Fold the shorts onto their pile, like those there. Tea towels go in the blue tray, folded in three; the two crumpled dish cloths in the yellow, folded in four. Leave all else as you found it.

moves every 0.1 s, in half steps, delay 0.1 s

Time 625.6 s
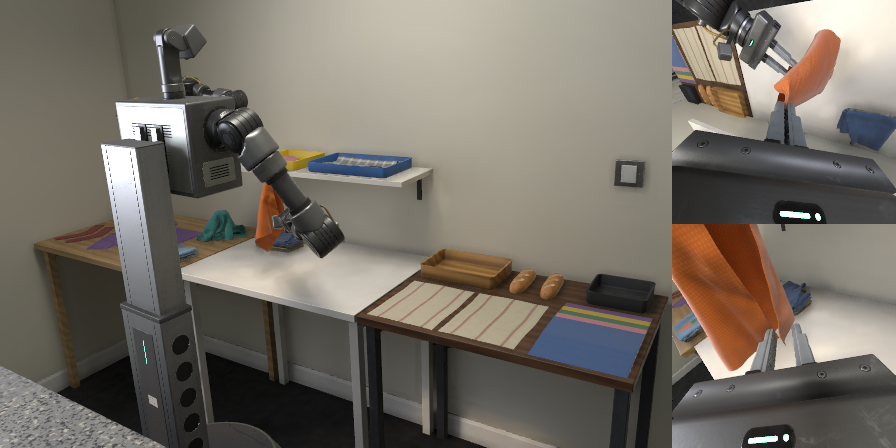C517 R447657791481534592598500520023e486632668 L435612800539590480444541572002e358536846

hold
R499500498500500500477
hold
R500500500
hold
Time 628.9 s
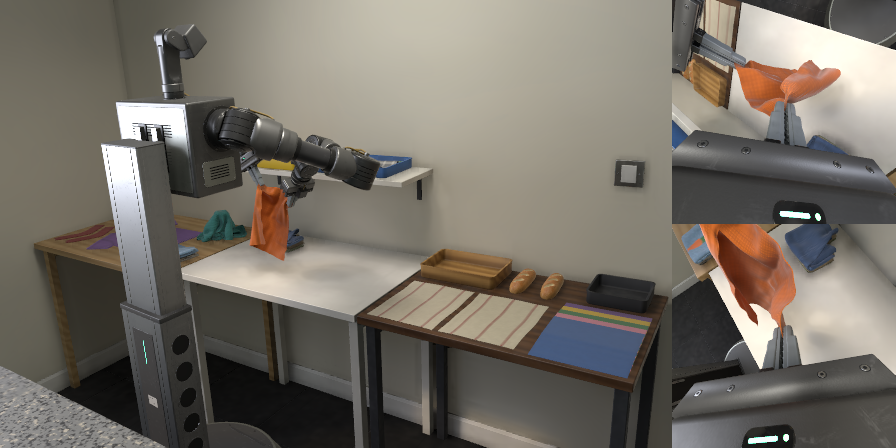C517 R454637783466579551582498558002e516592700 L426624804541586469422551537002e343549850

R496466497482478482500e500422572 L496524497485482501500
R497466499484478481500e499410568 L496524497485480501500
R496466497483476480500e495404565 L496524497486480503500
R496466497481476480500e486404565 L498524496486482503500
R498466496481476480500e479402564 L498524496485482501500
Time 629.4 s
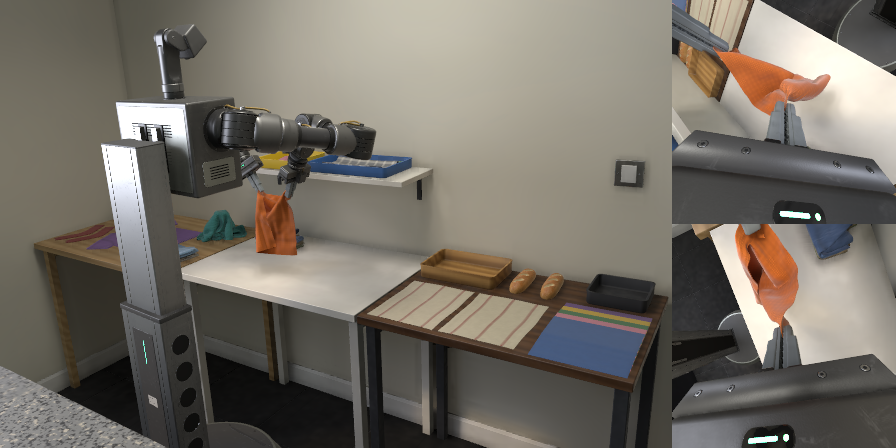C517 R453629782471590533568495573002e516573716 L425630804545582466417553518002e339557851

R498470496481478480500e474404560 L498522496485482501500
R498472496482478482500e471408553 L496520497485480501500e484522499
R498474496482476482500e466414548 L498518496485482501500
R501476497484476481500e462416544 L497518495487482502500
R501482497484476481500e454426546 L497518495487484502505
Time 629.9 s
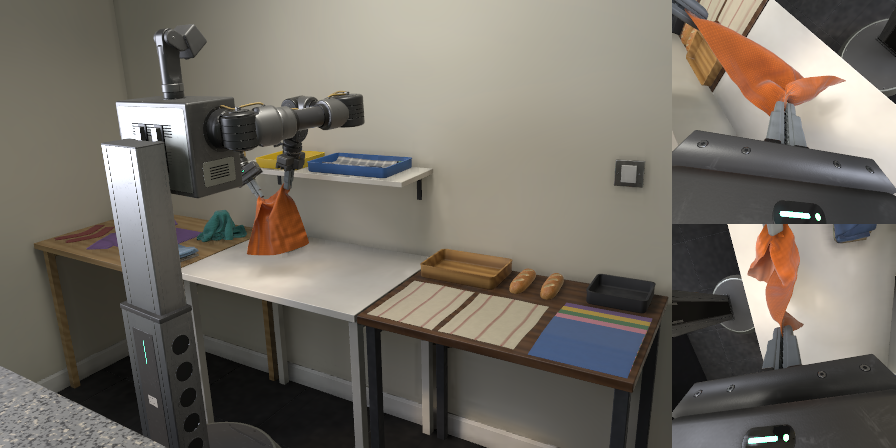C517 R452621781482597513552498586002e510550730 L425635803550578463415553498002e335563850

R499484498489474483500e459430534 L500514496485484501500
R500484500495472485500e463434525 L503508496485486501508
R499488498497470486500e465440520 L502510495485486501500
R499488498498470487500e469440514 L504508491487488500505
R501488497498470487500e464442514 L504508491485488501500
